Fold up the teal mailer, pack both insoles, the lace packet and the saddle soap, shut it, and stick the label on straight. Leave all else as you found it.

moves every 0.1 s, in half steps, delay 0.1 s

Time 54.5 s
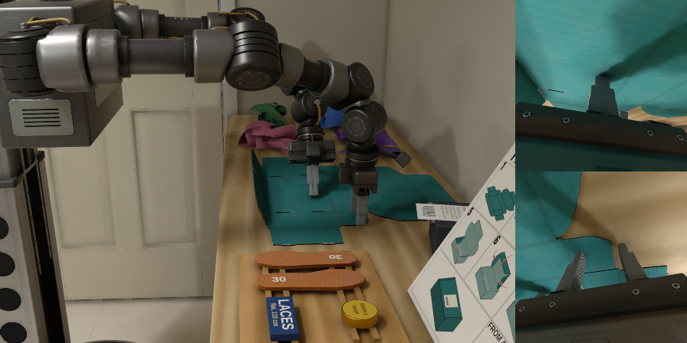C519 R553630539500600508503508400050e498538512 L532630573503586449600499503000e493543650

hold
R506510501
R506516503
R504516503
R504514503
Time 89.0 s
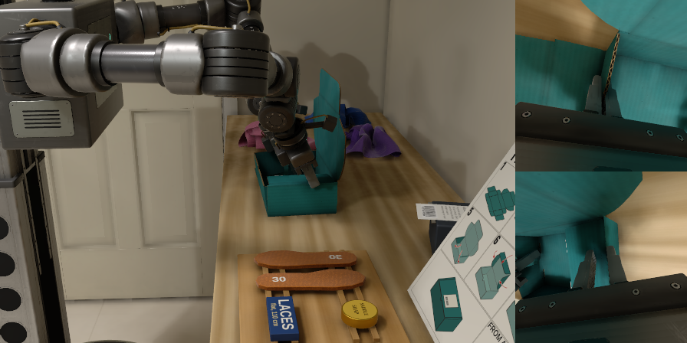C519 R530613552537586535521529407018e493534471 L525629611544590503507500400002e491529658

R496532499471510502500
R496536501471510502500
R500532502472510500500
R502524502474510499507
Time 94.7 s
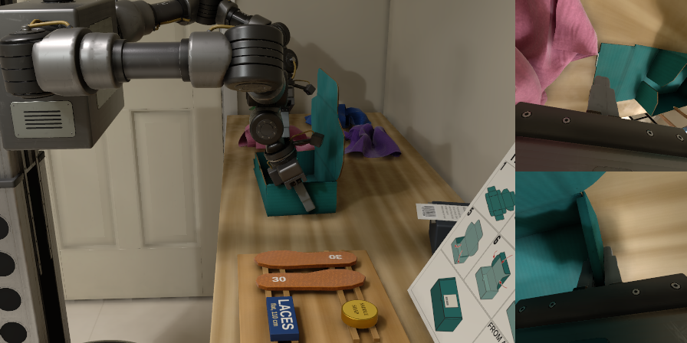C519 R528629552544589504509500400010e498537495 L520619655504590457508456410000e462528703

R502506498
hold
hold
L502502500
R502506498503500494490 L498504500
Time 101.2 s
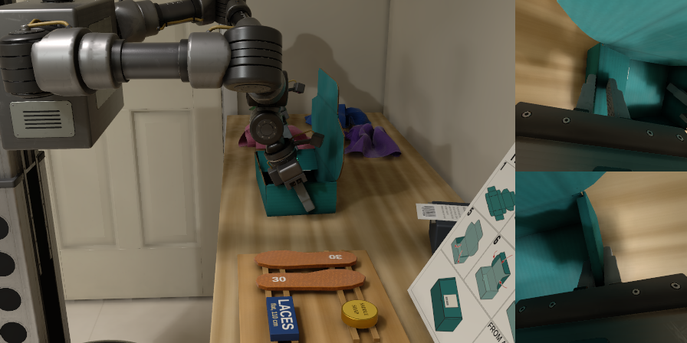C519 R528629551544590504509500400009e498537495 L523614610542588477500475403018e481526680

L498526502526490505500
L500526502526488503500
L502524502526490503508
L502530500518494502500
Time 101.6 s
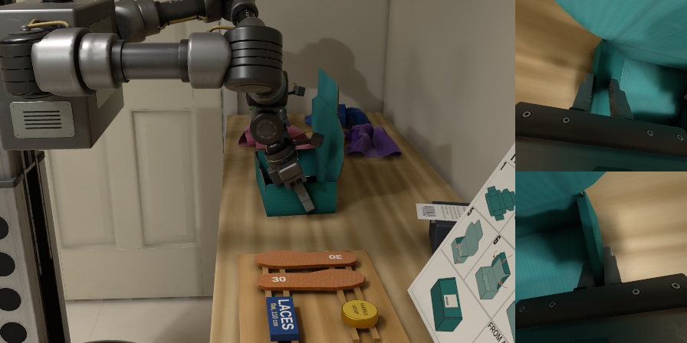C519 R528629551544590504509500400009e498537495 L523617609541591495507492401024e487523665

L503538496508496501508e513514463
L503542496504498501500e512526473
L502540498502500500490e508528483
L500528502502500498500
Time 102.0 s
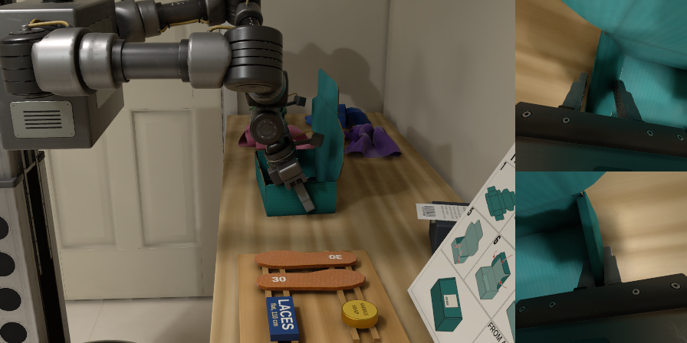C519 R528629551544590504509500400009e498537495 L523624608540591504510499401040e491525656

L501514510503500496481
L500504512503500494500
L501502510503498492485
L500502512507496493500
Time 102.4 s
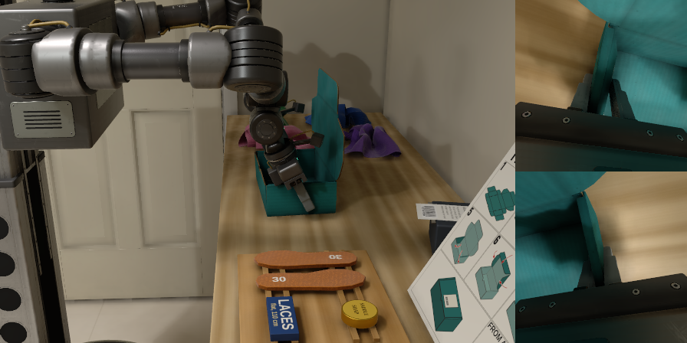C519 R528629551544590504509500400009e498537495 L523627609543590504510499401026e491528656

L501502510509496495490
L501502508508498497491
L503502506506498499492
L503502504506498501495
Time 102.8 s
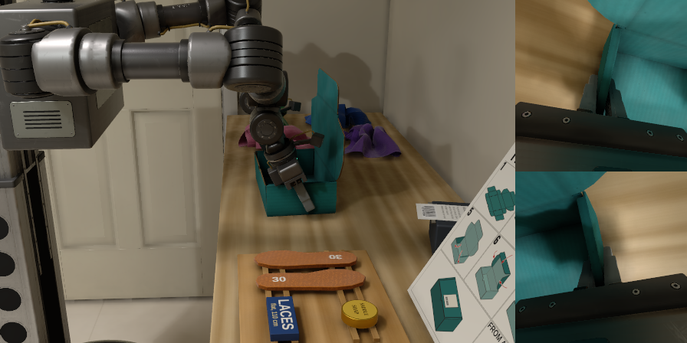C519 R528629551544590504509500400009e498537495 L522627611546589506511501401011e491528656

L504502503506498501495
hold
hold
L502508502504496501509
L502514502
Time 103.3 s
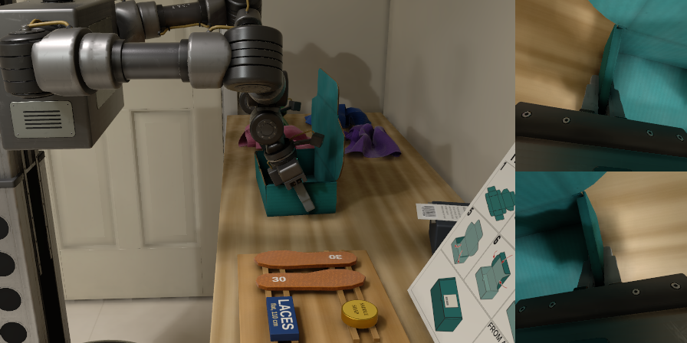C519 R528629551544590504509500400009e498537495 L522627611546588506510501401009e491528656

L502520502
L502522500502498500509
L502524502
L504524503
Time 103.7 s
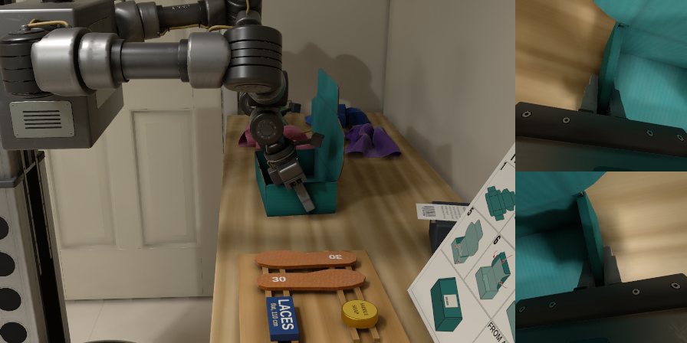C519 R528629551544590504509500400009e498537495 L522628611546589507511502401010e491529655

L504524503
L504524503
hold
L506522503
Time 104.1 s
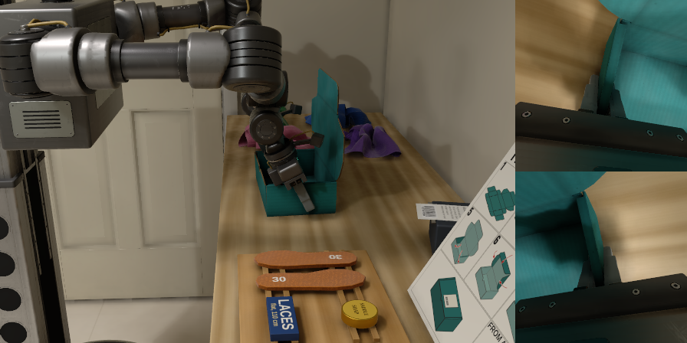C519 R528629551544590504509500400009e498537495 L522629611543590506511502401010e491529656

hold
hold
R504504503501500496500 L504512501503498496490
R504500503500500500517 L502502500500500500516
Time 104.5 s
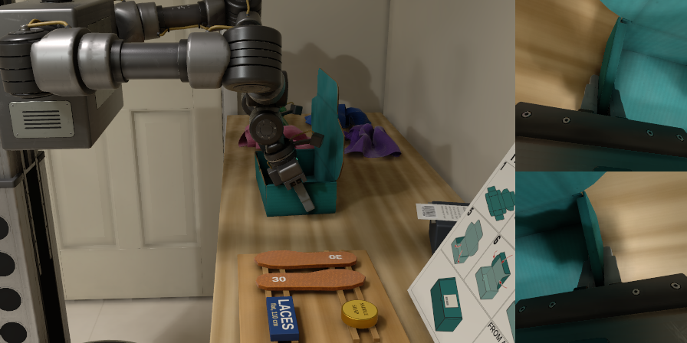C519 R528629551544590504509500400009e498537495 L522629611543590506511502401010e491529656

L502500500
hold
hold
L502502498
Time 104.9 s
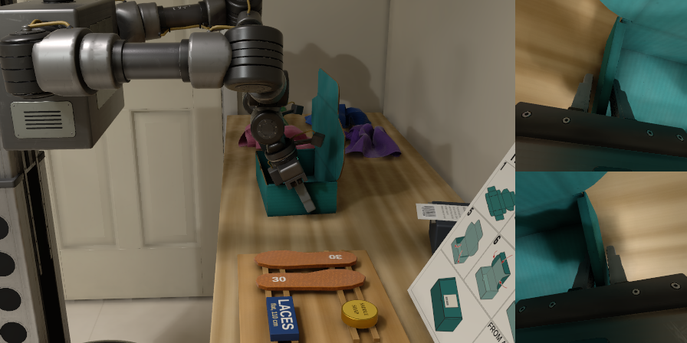C519 R528629551544590504509500400025e498537495 L522629611541591506511501401026e491529656

hold
R500496500 L500498498
R492472499 L494476497498500498500
R480444497e497450496 L484448496496502497500
